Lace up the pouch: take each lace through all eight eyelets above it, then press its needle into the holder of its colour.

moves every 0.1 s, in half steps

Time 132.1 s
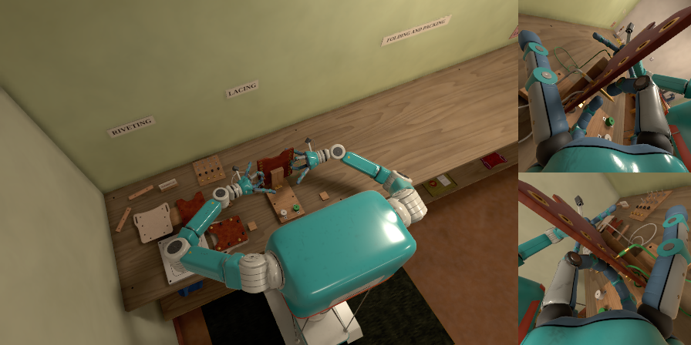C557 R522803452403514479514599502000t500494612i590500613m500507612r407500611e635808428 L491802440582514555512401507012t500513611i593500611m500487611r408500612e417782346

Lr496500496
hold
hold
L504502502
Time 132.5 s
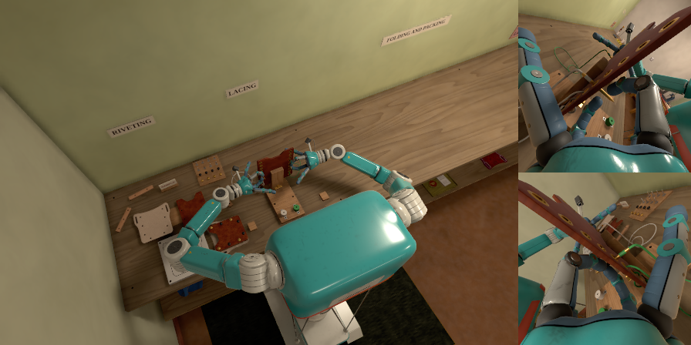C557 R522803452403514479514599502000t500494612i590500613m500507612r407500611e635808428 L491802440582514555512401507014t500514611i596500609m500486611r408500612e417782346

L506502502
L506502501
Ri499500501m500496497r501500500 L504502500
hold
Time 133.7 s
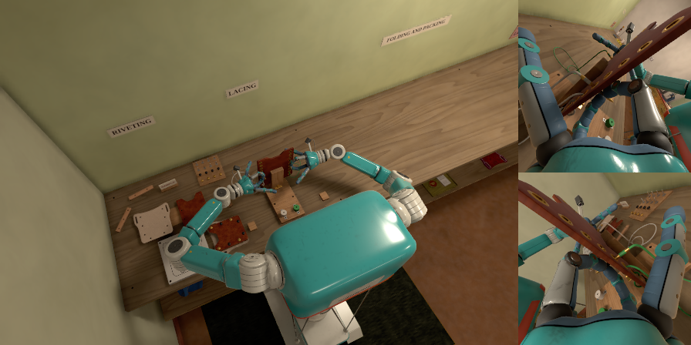C557 R522803452403514479514599502000t500494612i590500614m500507612r408500612e635808428 L492802441582514555512401507001t500507613i596500609m500492613r408500612e417782347

Li497500503r498500498
Lr499500499
Li495500504
Li498500502m500502498r503500502
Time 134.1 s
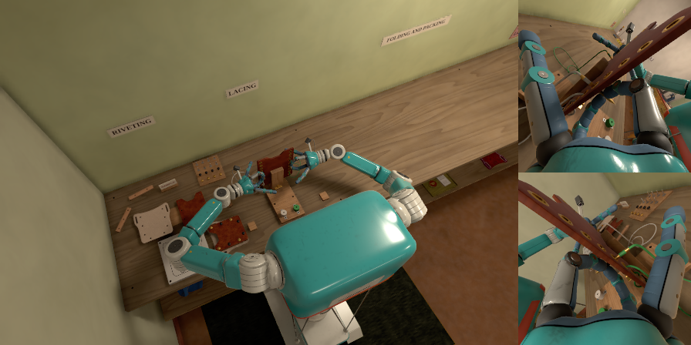C557 R522803452403514479514599502000t500494612i590500614m500507612r411500614e635808428 L492802441582514555512401507001t500507611i592500612m500493611r407500611e417782347

hold
Li499500501
Li500500499r501500501
hold
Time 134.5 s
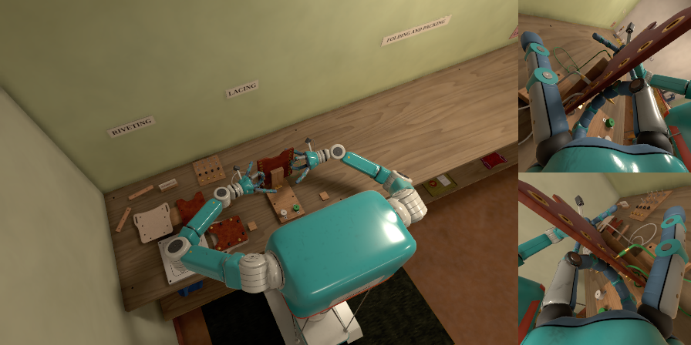C557 R522803452403514479514599502000t500494612i590500614m500507612r411500614e635808428 L492802441582514555512401507001t500507611i591500613m500493611r410500613e417782347

hold
R502500494500494500500 L502500494500504500500
R505500489500488500500 L503496488500512500500
R507500483500484500500 L505496483500518500500
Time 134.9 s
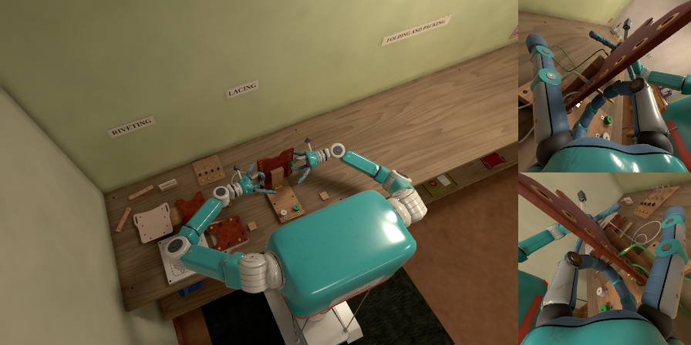C557 R522803451405514473514599503000t500494612i590500614m500507612r411500614e635808428 L492802439585514551512401507001t500507611i589500615m500493611r410500614e417782347

R509500480500480500500 L508500477500520500500
R510500476500480500500 L509502474500520500500
R511500474500484500500 L509500474500516500500
R515502476 L507500473
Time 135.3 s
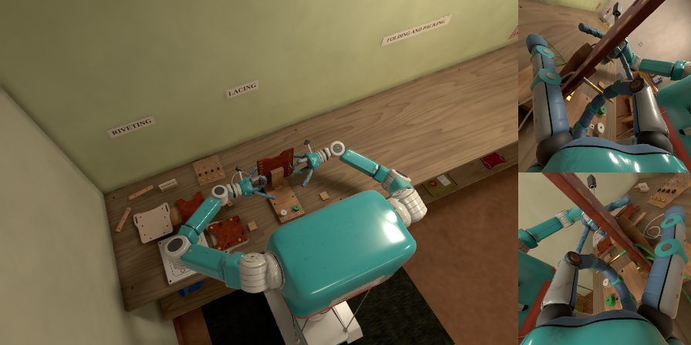C557 R524803446409514462513599504000t500494612i590500614m500507612r411500614e634808429 L494802434591514540513401505001t500507611i589500615m500493611r410500614e417781348

R518502477 L506500472
R517500486 L499502478
R515502496 L491502485
R510502507 L488502497
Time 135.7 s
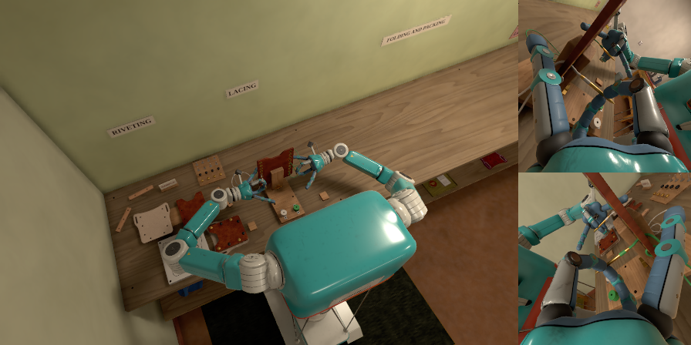C557 R528803443409514461513599504000t500494612i590500614m500507612r411500614e637808427 L493802430591514539513401505001t500507611i589500615m500493611r410500614e416781344

R504502511 L489502506
R497502516 L492502514
R492502518 L492502518
R491500520 L491500520
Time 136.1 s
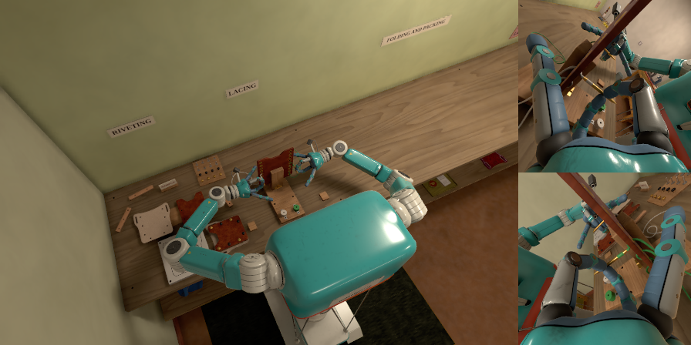C557 R527803447409514461513599505000t500494612i590500614m500507612r411500614e636807428 L491802433591514539513401505000t500507611i589500615m500494610r410500614e417781346

R492500523 L490502522
R492502523 L491502520
R491502520 L494502519
R494502515 L496502514
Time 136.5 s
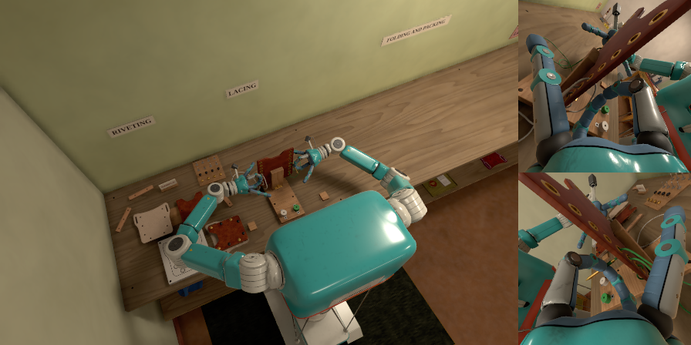C557 R525803451409514461513599504000t500494612i590500614m500507612r411500614e633806431 L489802437591514539513401505000t500507610i589500615m500494610r410500614e418781349

R495502511 L496502509
hold
hold
hold
